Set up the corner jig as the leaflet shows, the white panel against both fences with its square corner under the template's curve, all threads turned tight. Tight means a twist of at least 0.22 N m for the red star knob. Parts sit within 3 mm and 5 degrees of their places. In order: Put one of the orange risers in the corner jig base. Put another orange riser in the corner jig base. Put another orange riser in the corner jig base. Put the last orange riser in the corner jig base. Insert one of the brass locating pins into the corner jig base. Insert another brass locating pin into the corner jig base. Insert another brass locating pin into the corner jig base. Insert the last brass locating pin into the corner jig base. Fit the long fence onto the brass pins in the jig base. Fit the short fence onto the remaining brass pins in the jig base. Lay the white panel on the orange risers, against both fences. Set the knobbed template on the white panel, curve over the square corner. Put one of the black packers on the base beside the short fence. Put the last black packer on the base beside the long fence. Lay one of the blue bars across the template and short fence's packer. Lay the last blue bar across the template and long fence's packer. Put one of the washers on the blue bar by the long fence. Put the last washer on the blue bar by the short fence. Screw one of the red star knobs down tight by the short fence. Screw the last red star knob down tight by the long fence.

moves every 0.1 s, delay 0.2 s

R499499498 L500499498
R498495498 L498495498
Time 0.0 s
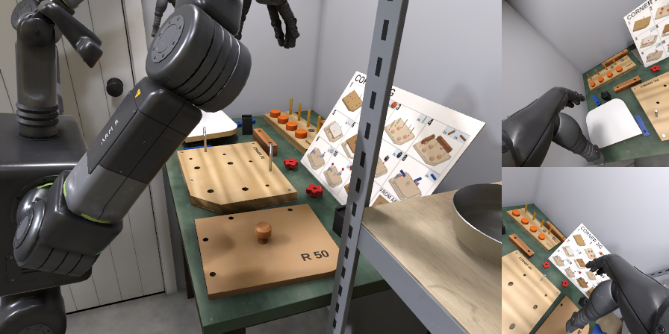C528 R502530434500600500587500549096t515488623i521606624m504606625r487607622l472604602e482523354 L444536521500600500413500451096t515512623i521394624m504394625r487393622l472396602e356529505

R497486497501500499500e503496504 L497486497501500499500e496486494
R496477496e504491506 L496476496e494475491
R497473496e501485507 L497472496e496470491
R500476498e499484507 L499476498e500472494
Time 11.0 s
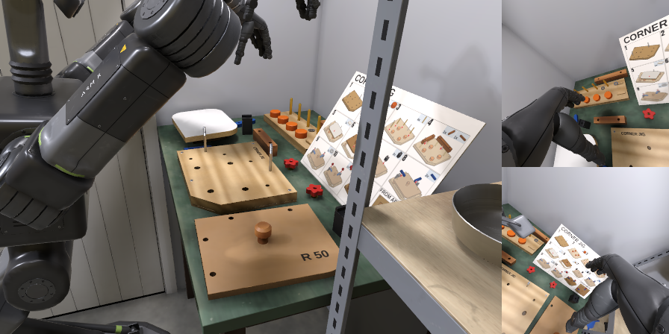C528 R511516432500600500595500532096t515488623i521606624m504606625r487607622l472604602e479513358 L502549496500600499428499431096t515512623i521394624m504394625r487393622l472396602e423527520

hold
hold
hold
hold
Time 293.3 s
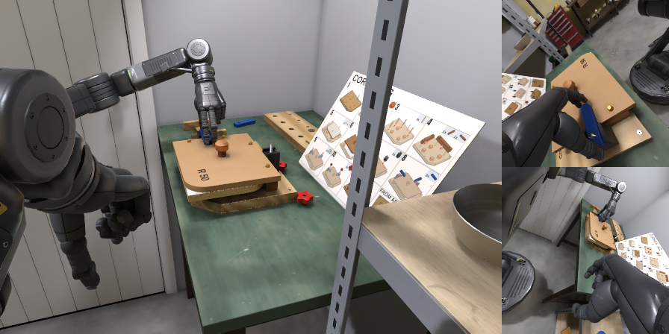C528 R454569326501600500506500600035t515512624i515581625m506543575r490540567l479539559e448560235 L468597483500600500470501595092t515507624i524400626m505401626r490457556l479462554e393571490

R494508500 L514472471501485500500r500502504
R498503499 L516478467500483500500
L518482465500482500500l501499501e502491499
Re497498499 L518482466500481500500r500500502e505491498
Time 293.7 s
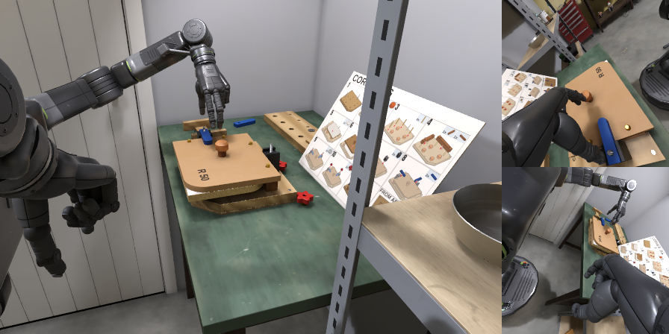C528 R447568327500600500506500600035t515512624i515581625m506543575r490540567l479539559e448558236 L472584476500600500456500590096t515511623i523396625m506396626r490461562l479462557e396568489

L517482466500481500500l500499501e508492497
L517482466499481499500r500499501
L518482466499481499500r500499501l500500501
L518482466500481500500l500500501
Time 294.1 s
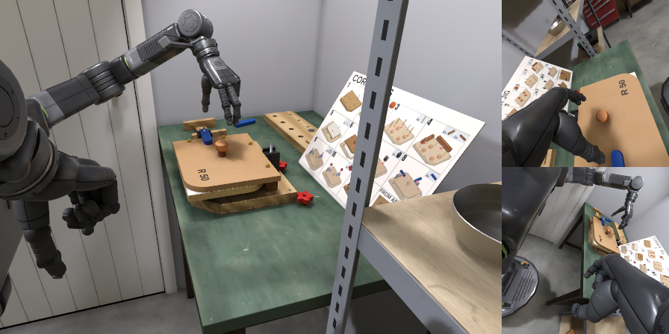C528 R447568327500600500506500600035t515512624i515581625m506543575r490540567l479539559e448558236 L479577461500600500433500575096t515511623i523396625m506396626r490461565l479461559e398564488

L517483466500481500500
L517483466500481500500
L515485469500483500500
L513489474500486500500e516485489
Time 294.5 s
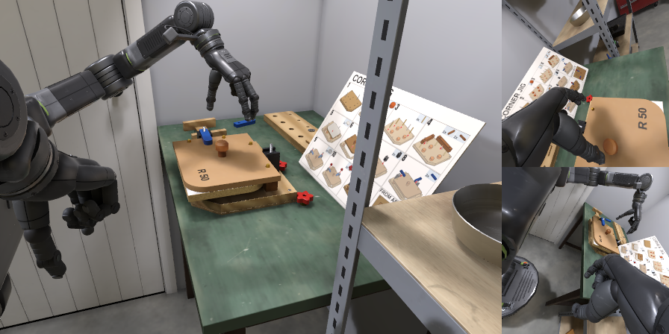C528 R447568327500600500506500600035t515512624i515581625m506543575r490540567l479539559e448558236 L487569446500600500415500553096t515511623i523396625m506396626r490460566l479461560e405559485

L508500482500490500500
L504510491500494499500
L501510497
hold
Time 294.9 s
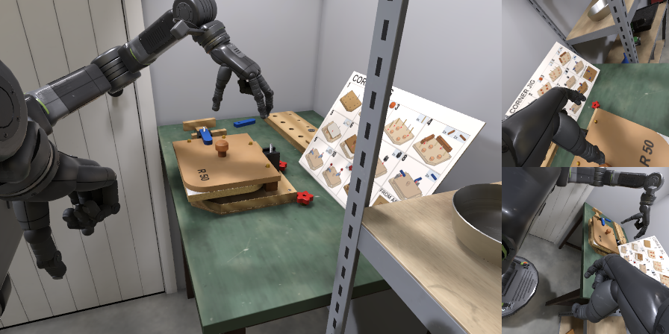C528 R447568327500600500506500600035t515512624i515581625m506543575r490540567l479539559e448558236 L493566435499600500406499534096t515511623i523396625m506396626r490460566l478461560e412554480

hold
hold
hold
hold
B502502500
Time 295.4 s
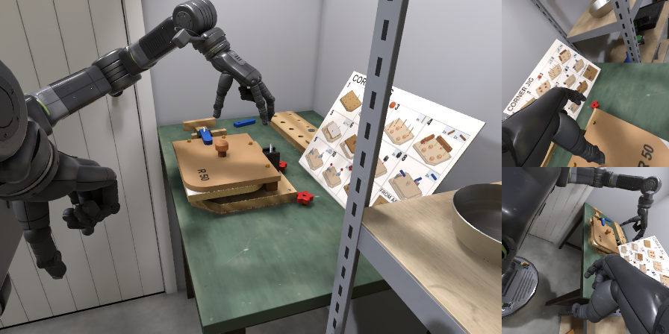C528 R447568327500600500506500600035t515512624i515581625m506543575r490540567l479539559e448558236 L493568434500600500405500532096t515511623i523396625m506396626r490460566l478461560e412555481

B509508500
B520517500
B530525501
L504504507499500501500 B537532501
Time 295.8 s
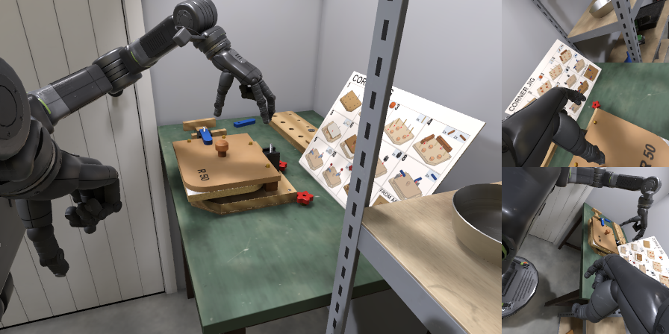C528 R448568329500600501506499600035t515512624i515581625m506543575r490540567l479539559e449558237 L494567436501600501405500532096t515511623i523396625m506396626r490460566l478461560e413555482

B542537501
B545540501
B546540501
B545539501
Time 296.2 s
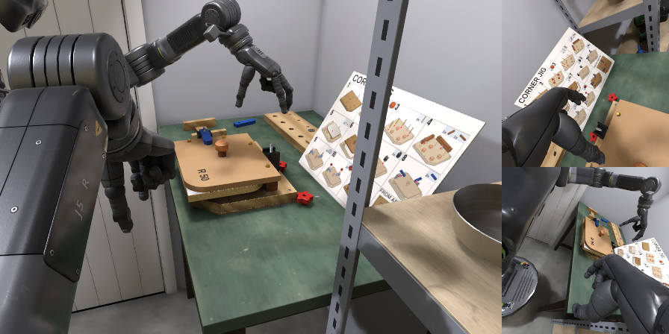C528 R461568349500600500506500600035t515512624i515581625m506543575r490540567l479539559e461558255 L507569457500600500405500532096t515511623i523396625m506396626r490460566l478461560e424555500

B540535501
B534529500
B526522500
B516514500
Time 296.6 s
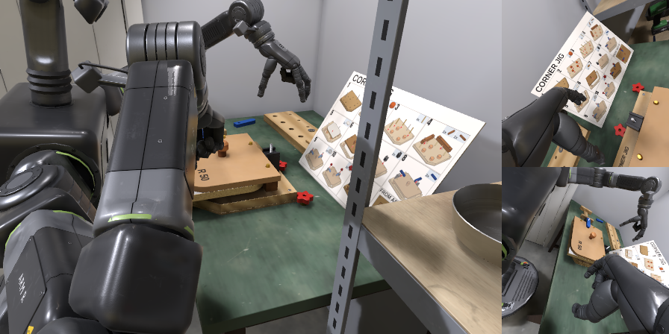C528 R475568371500600500506500600035t515512624i515581625m506543575r490540567l479539559e474558277 L521569478500600500405500531096t515511623i523396625m506396626r490460566l478461560e438555521

hold
hold
L498498497
hold
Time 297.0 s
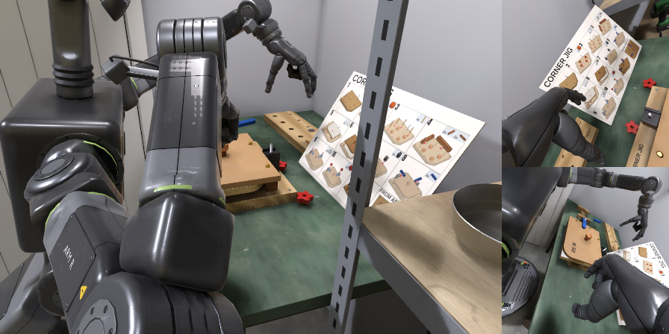C528 R479568377500600500506500600035t515512624i515581625m506543575r490540567l479539559e479558285 L525569485500600500405500531096t515511623i523396625m506396626r490460566l478461560e443555530

hold
hold
hold
hold
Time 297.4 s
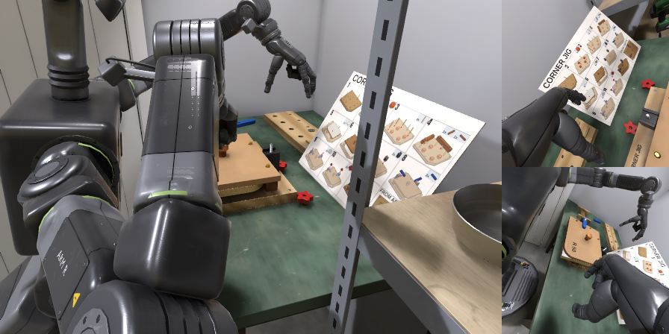C528 R479568377500600500506500600035t515512624i515581625m506543575r490540567l479539559e480558285 L524569484500600500405500531096t515511623i523396625m506396626r490460566l478461560e443555530

hold
L497501505500495500500t500491501i500508501m500504500
L495505512501490501500t500485501i500514501m500510500
L493507517501486501500t499486500i500513500m500511499
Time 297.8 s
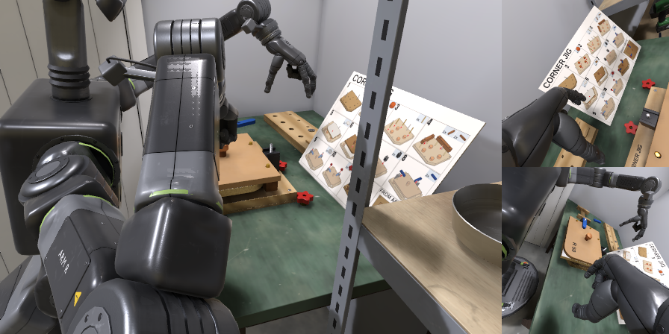C528 R478568377500600500506500600035t515512624i515581625m506543575r490540567l479539559e480558285 L524568484500600500405500531096t515511623i523396625m506396626r490460566l478461560e443555530

L492507520501483501500t499489500i500511500m500511500
L492508521501482501500t500488500i500511500m500512500
L492509521501481501500t500493500i500511500m500512500
L492509521501481502500t500495500i500504500m500511500
